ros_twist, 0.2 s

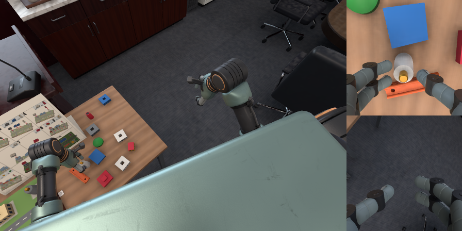R 424 -267 304, 45 0 -89, 77 -50 39, 27, tips 0 -23 145, 12 22 146, -12 22 146. L 414 326 58, 0 0 -100, -94 -33 0, 32, tips 0 25 145, 12 -24 147, -12 -24 147. Base. Camera 111 -24 830, 43 -18 -89, -38 -92 0

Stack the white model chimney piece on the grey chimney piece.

right_twist: {linear: {x: 0.000, y: 0.000, z: 0.000}, angular: {x: 0.00, y: 0.00, z: 0.00}}
right_gripper: {position: 0.027}
right_thumb: {thumb_x: 0.000, thumb_y: 0.000, thumb_z: 0.000}
right_index: {index_x: 0.000, index_y: 0.000, index_z: 0.000}
right_middle: {middle_x: 0.000, middle_y: 0.000, middle_z: 0.000}
left_twist: {linear: {x: -0.003, y: -0.001, z: -0.087}, angular: {x: 0.02, y: 0.00, z: 0.00}}
left_gripper: {position: 0.026}
left_thumb: {thumb_x: 0.000, thumb_y: -0.003, thumb_z: -0.005}
left_index: {index_x: 0.000, index_y: -0.010, index_z: -0.004}
left_middle: {middle_x: 0.000, middle_y: -0.010, middle_z: -0.004}
cmd_vel: {linear: {x: 0.000, y: 0.000}, angular: {z: 0.00}}
